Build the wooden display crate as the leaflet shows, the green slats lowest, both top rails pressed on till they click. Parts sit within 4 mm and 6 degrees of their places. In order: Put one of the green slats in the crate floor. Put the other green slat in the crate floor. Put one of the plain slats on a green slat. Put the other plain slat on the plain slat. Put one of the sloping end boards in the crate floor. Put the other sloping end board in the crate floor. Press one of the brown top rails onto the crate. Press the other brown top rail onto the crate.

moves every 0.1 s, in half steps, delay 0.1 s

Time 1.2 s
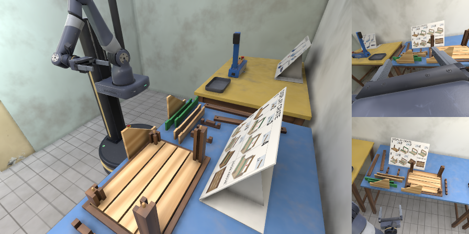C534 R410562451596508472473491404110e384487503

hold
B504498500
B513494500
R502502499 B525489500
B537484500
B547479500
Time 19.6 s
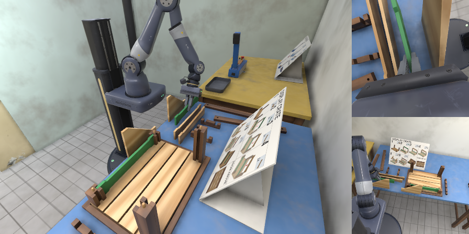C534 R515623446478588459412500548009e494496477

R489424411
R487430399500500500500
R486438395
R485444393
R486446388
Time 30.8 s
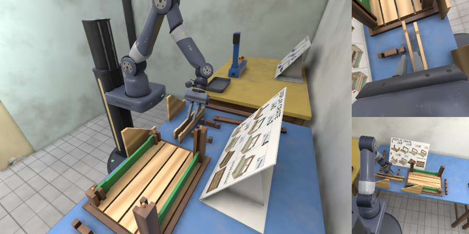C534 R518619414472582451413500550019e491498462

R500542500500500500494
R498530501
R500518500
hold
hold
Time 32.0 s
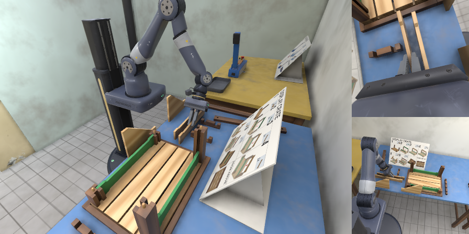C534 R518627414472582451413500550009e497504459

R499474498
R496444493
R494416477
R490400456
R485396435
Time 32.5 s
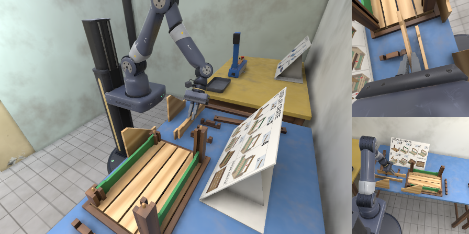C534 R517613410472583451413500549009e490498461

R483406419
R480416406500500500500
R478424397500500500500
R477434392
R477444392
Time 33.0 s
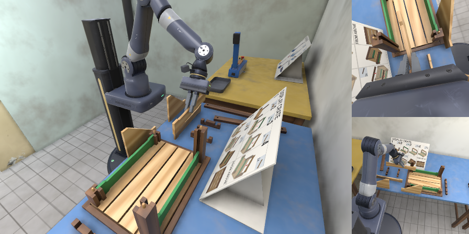C534 R512589386472583452413500550009e476491458

R476448385500500500500
R475454384
R475462384
R475468384
R475474381
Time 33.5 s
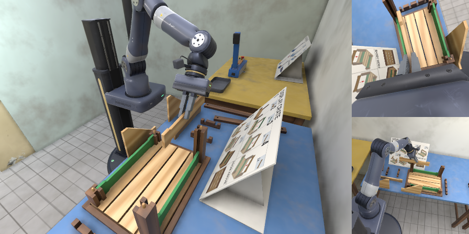C534 R506577355472583452413500550009e473495446

R475480378500500500500
R476494382
R478510394
R485522427
R494528464
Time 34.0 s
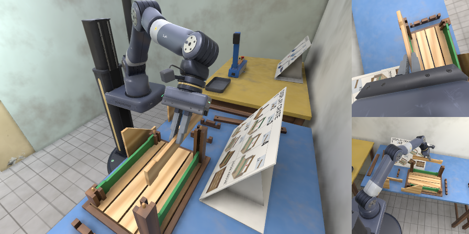C534 R499575324472584453413499550009e474510426

R498520488
R499514498
hold
hold
hold
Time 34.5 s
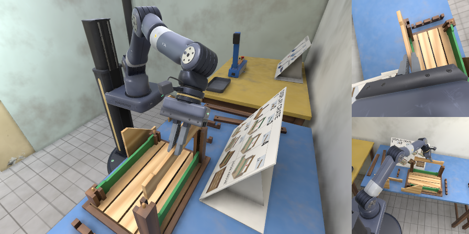C534 R499579321472583452413500550009e475514422

hold
hold
hold
R500500503
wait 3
R500508503
R500514503499500498500
R500516503
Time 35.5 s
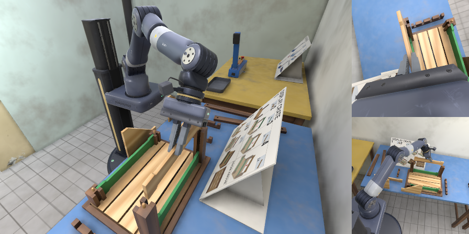C534 R499580322472583452413500550009e475514422

R498514501
R500512500
R500512500
R498510501
R496506501
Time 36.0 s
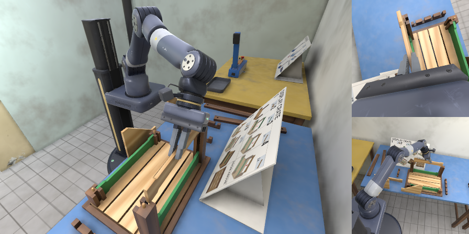C534 R499583322473583452413500550009e475515422

R499504498
R499504496
R499504498
R498502501497500500500
R500500503
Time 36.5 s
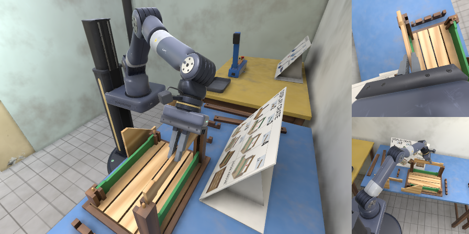C534 R499585321473583452413500550009e475515422

R501500504498500501500
R501500502
hold
hold
hold
R501504502
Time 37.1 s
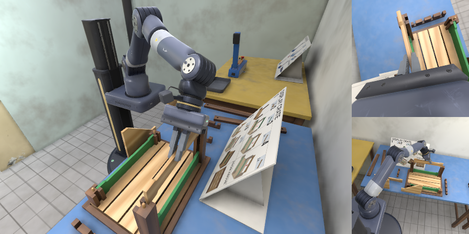C534 R499585321472582451413500550009e475515422

R501510502
R501524502
R500538500
R500548500
R500556500
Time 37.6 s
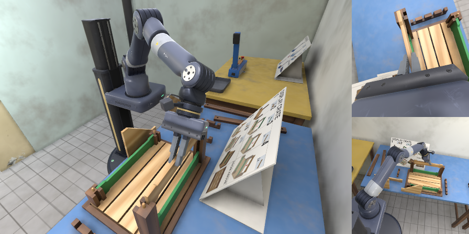C534 R499591322472582451413500550009e476516421

R500560500
R501558502
R501552502
R502540499
R500530500
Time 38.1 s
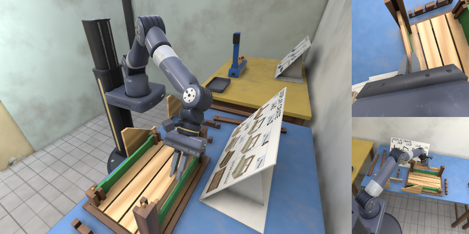C534 R499606322472582451413500550009e477521418

R500516500
R501506502
hold
hold
R500500500500500500517
hold
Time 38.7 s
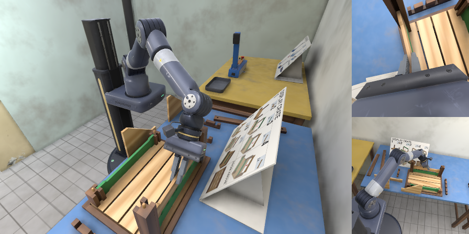C534 R499609322472582451413500550009e478523417

hold
hold
hold
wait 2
R498474501
R501444504
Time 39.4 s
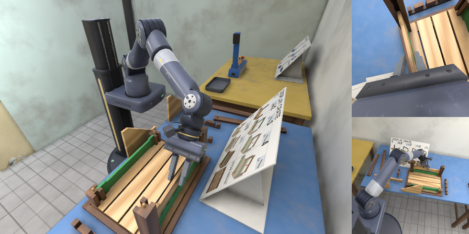C534 R499608322472582451413500550026e478523417

R501410517501500502500
R505394537503502503504
R509404568503502503500
R513424595503502503500
R514448615503502503500
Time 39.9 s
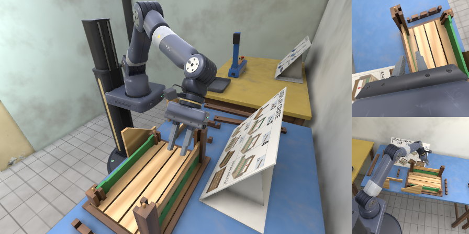C534 R501585332470583452414498550030e476511426

R515470619504502502500
R517486625
R517498628503502500500
R517510628
R517520625
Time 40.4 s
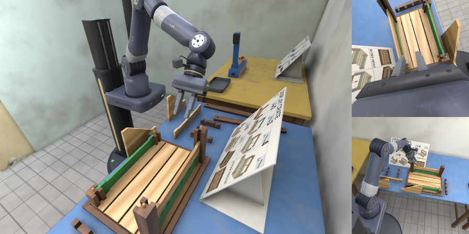C534 R505579365469583454414497551030e473494448

R519528624
R519536624500500497500
R517546618
R517556615499500496500
R517568610
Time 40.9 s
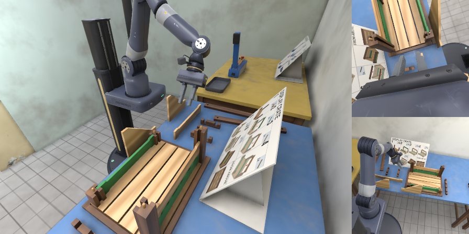C534 R509588398470583453414498551030e471487463

R515578601502500496500
R513588580502500496500
R509594562
R505578535
R501550514
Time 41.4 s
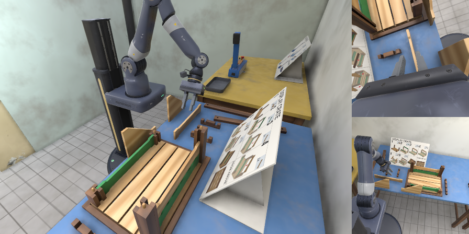C534 R513609420472584453414500551030e482491467

R498526504
hold
hold
R500500500
R500502500
R501516502
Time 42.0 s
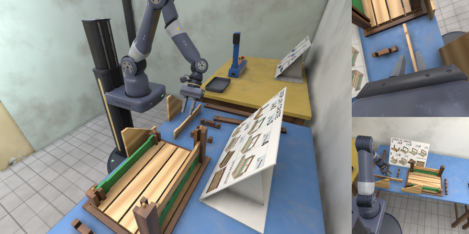C534 R513614421472584453414500551030e486494466

R500532503
R500546503
R500552503
R500550503
R500544503500500500494
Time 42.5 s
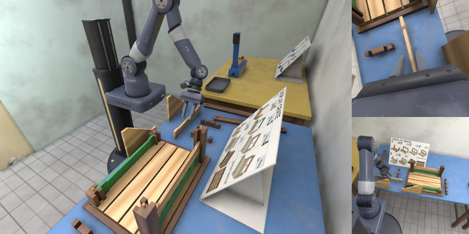C534 R513623422472584453414500551030e493499464

R500532500
R500518500
R500508500
R500504500
hold
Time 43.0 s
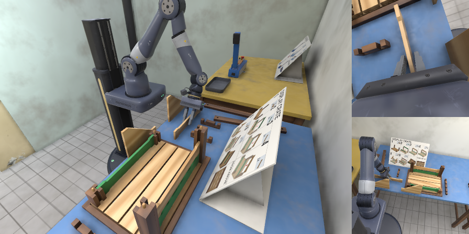C534 R513630422472584453414500551024e498503462

R500500500500500500476
hold
hold
R497502500
hold
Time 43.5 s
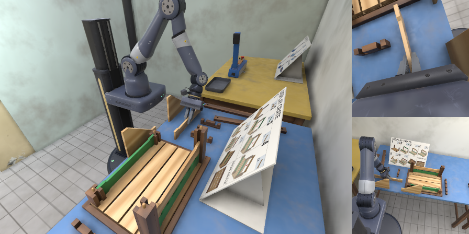C534 R513630422472584453414500551010e498503462

hold
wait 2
R498478494
R498454481
R493434454
R489426429
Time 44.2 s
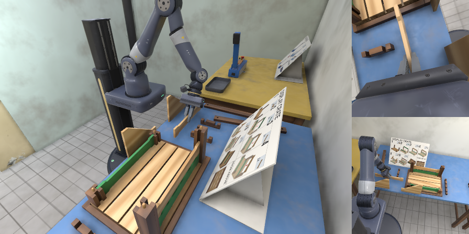C534 R513624419472584453414500551009e494500462

R486422413500500500500
R486428410
R485432406500500500500
R487436405
R486436401
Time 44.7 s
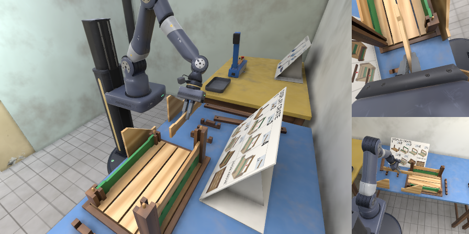C534 R509604395473584454414500551009e480493457

R486438401
R486440401
R485444399500498500500
R485446396
R485448396
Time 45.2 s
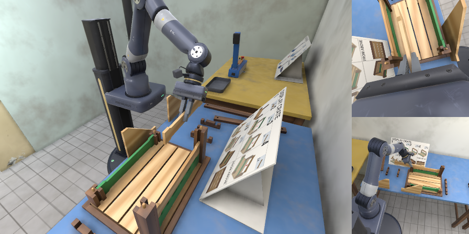C534 R506587368473585454414500550009e473493450

R484450395
R482456393
R484464389
R484474389
R485496396
